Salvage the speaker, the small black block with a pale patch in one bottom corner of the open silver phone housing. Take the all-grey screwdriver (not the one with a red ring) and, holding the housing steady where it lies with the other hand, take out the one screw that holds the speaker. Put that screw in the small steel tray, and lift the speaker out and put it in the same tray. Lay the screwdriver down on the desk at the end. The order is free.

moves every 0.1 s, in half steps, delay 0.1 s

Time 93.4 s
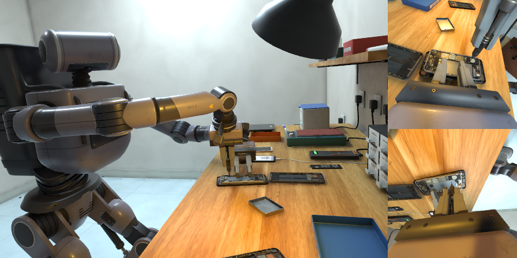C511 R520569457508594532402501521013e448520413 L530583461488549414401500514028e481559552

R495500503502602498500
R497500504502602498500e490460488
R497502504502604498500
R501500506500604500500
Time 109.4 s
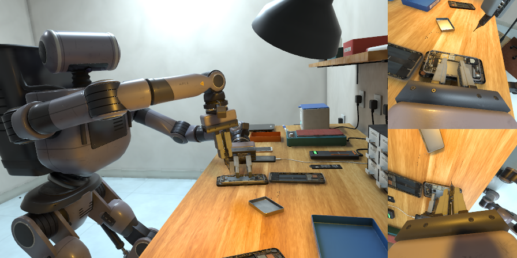C511 R516560444513599497404512474013e447509413 L530583460487549414401500515028e481559552

R487514441470484485500e476482460
R487514441468484485500
R487514441470484485500
R487512443470484485500
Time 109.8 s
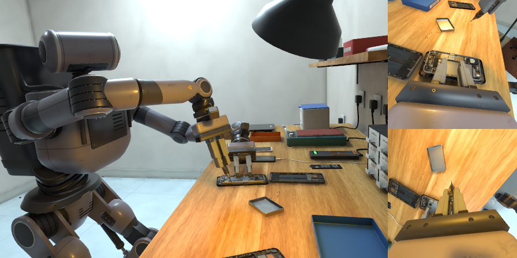C511 R513563432525594478410515460013e441506404 L530583460487549414401500515028e481559552

R487510441470484485500
R487512443468484485500
R487512443468484485500
R489510445470484485500e474490474
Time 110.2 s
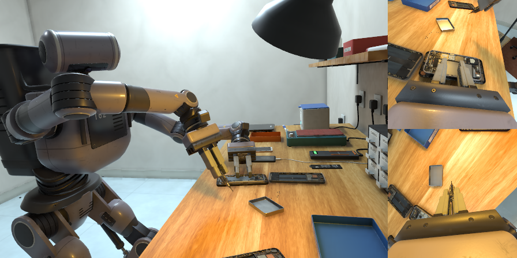C511 R510565420539584462417514446013e436505396 L530583460487549414401500515028e481559552

R489508444470484485500
R489510445468484485500
R487510445468484485500
R487510445470484485500
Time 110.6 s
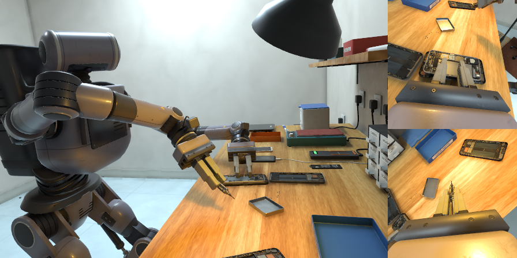C511 R508567408553568450425510434013e430504390 L530583460487549414401500515028e481559552

R486510447470484485500
R488514451470484485500e474524472
R488530460476486488500e478542472
R493546468483490491500e485554477
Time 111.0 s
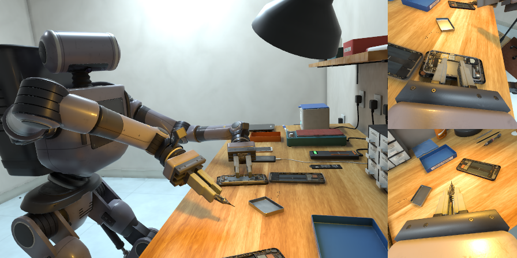C511 R505570398566551444434502425013e425507384 L530583460488549414401500515028e481559552

R497554483490496496500e496558487
R499552494
R500534500
R502514500
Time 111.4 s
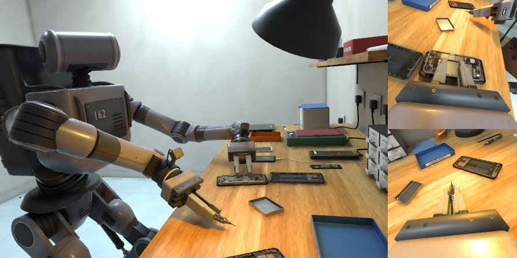C511 R504580395569546443436500423013e423518381 L530583460488549414401500514028e481559552

hold
hold
R500502500
R500506500
R502510500
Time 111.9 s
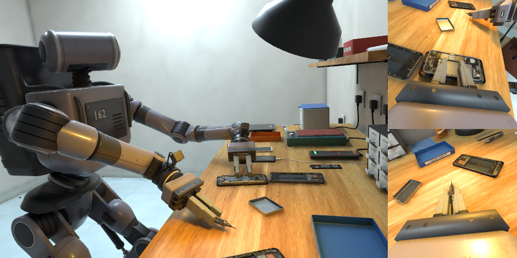C511 R504581395569546443436500423013e424519381 L530583460488549414401500514028e481559552

R502512500
R500512500
R500512500
R502512500
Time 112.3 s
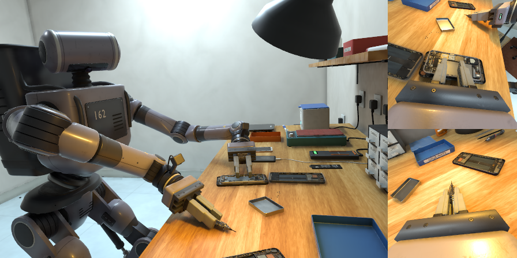C511 R504583395569546443436500423013e424520382 L530583460488549414401500515028e481559552

R502512500
R500500500
hold
hold
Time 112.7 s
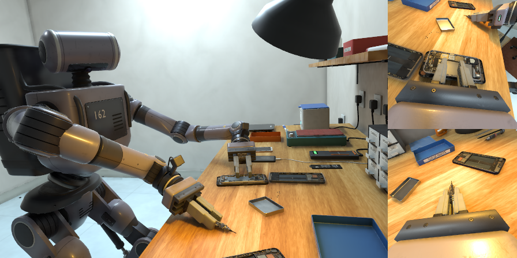C511 R504583395569546443436500423013e424520382 L530583460488549414401500514028e481559552

hold
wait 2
R500502498500500498511
hold
R500502500
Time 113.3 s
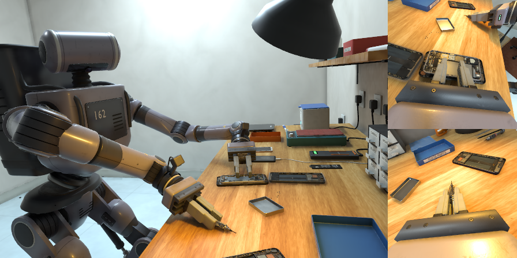C511 R504583395569545443436500423013e424520382 L530583460488549414401500515028e481559552

hold
hold
hold
hold
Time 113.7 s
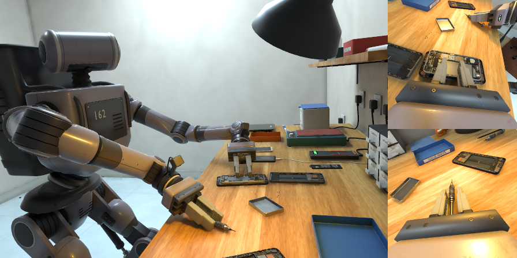C511 R504583395569545443436500423024e424520381 L530583460488549414401500515028e481559552

hold
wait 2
R503460507499498504506
R507426517501496506500
R513434543502488514500
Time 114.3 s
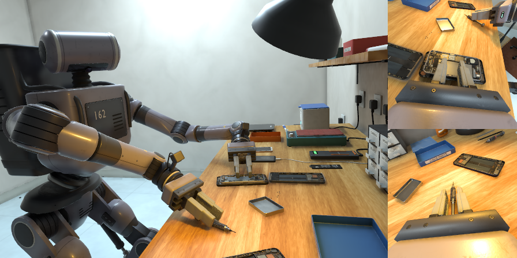C511 R504578396569546444437499422024e424519381 L530583460488549414401500515028e481559552

R517474568504480523500
R523494585506476527500
R524498589506476527500e537474536
R524498591506476527500e538474541
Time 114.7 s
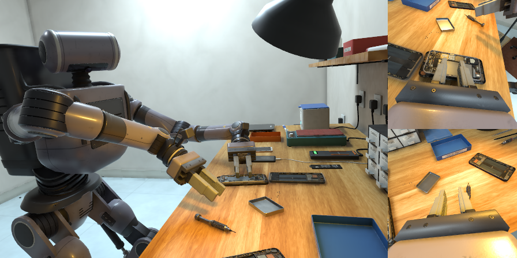C511 R508572410568558455449493414030e426512384 L530583460488549414401500515028e481559552

R522500591506474527500e538482543
R522500591506474527500e534482542
R522500589506474525500
R520498590506474525500
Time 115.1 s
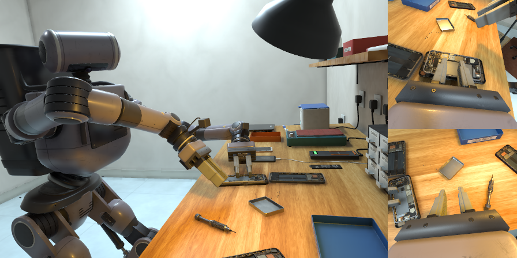C511 R512571429562572469468488406030e434507393 L530583460488549414401500514028e481559552

R520502588506476525500
R521512586505482521500
R521526580502488514500
R518532566501494506500
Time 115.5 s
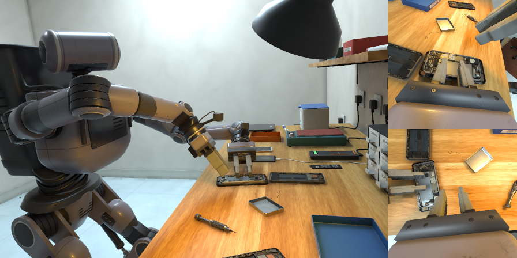C511 R516573447553583481484487402030e441507403 L530583460488549414401500514028e481559552

R514528549
R508516526
R505508509
hold
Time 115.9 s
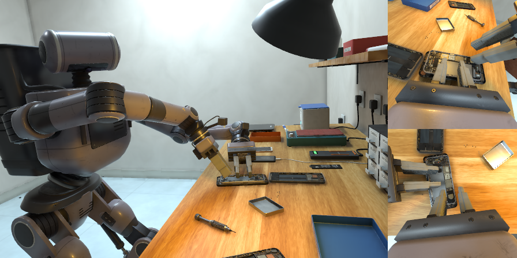C511 R519577456552583482486487402030e447511412 L530583460488549414401500514028e481559552

hold
R500500500
hold
L500516502
L500518502
L500520502
hold
L500522502
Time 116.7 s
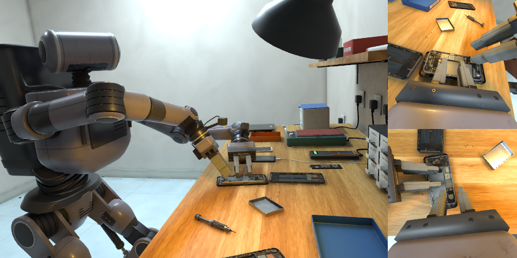C511 R519577456552583482486487402030e447511412 L530583460488548413401501515028e481559552

L500524502
hold
hold
R508510501504500499500
R512518502509498497500
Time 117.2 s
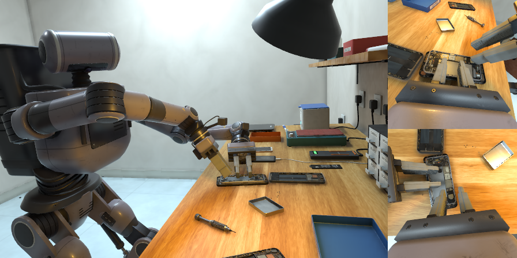C511 R519577456552583482486487402030e447511412 L530583460488548413401501514028e481559552

R512522500509498497500
R508520499
R504514499502500498500
hold
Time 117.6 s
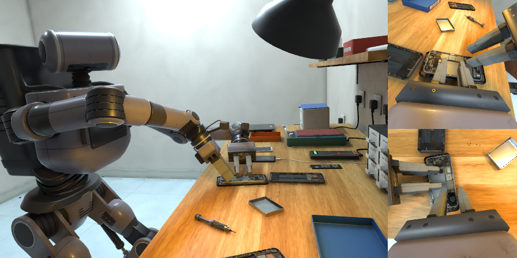C511 R521581456554583486487492401030e447514411 L530583460488548413401501514028e481559552

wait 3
R502502500
R502504500
R502506500
hold
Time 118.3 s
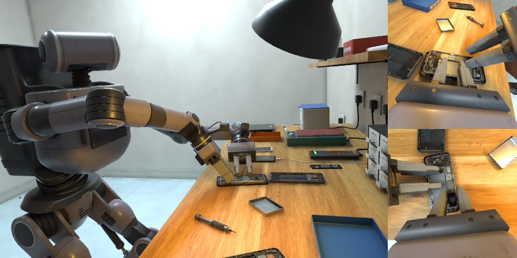C511 R521581456555583487487493401030e447514411 L530583460488548413401501514028e481559552

R502506500
R502506500
R500506498
R502502500
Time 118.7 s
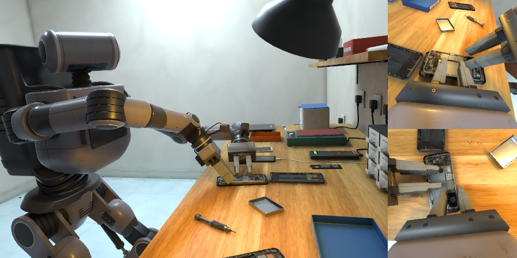C511 R521582456555583487487493401030e447515411 L530583460488548413401501514028e481559552

hold
hold
R500502498
hold
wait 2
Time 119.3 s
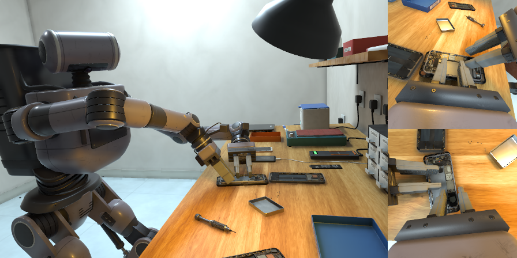C511 R521582456555583487487493401030e447515411 L530583460488548413401501514028e481559552

R502502498
R505500497
hold
R502502498
R502504500
R502506500
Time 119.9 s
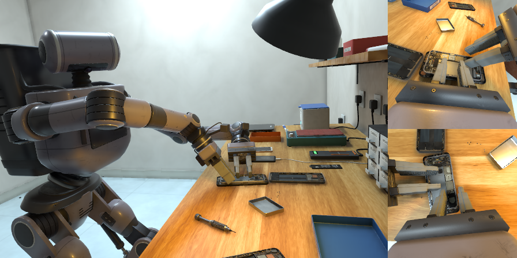C511 R521582456555583487487493401030e447515411 L530583460488548413401501514028e481559552

hold
R502506498
hold
R502502500
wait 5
R500502498
hold
R501502496
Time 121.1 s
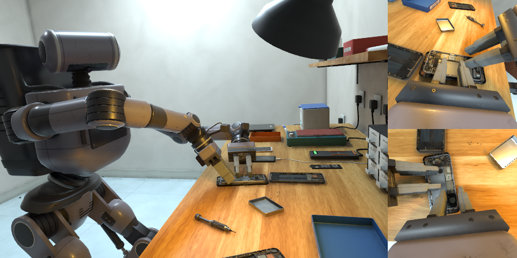C511 R521582456555583487487493401030e447515411 L530583460488548413401501514028e481559552

hold
R501502496
R501502496
R501502496
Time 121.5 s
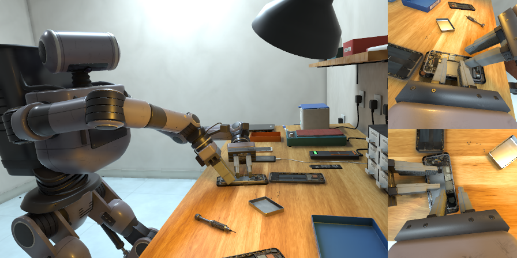C511 R521582455555583487487493401030e447515410 L530583460488548413401501514028e481559552

R501502496
R501502496
R501502494
hold
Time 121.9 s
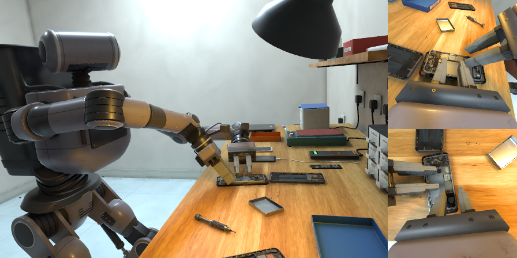C511 R521582455555583487487493401031e446515410 L530583460488548413401501514028e481559552

R501502494
R501502494
R501502492
R501502492
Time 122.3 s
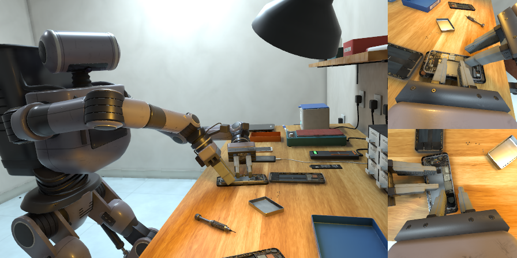C511 R521582455555583487487494401031e446515410 L530583460488548413401501514028e481559552

R501502492
hold
R501502494
R501502494
